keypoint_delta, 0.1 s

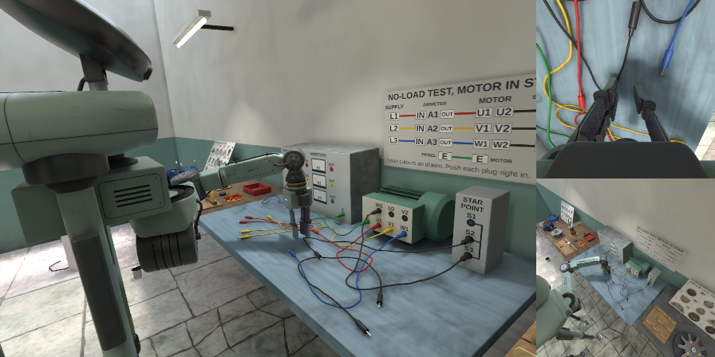R 75 393 872, 2 100 -3, -87 0 -49, 26. Base. Camera 437, -2 23 97, 100 8 0

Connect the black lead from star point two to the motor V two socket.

R515485476501500497501500497
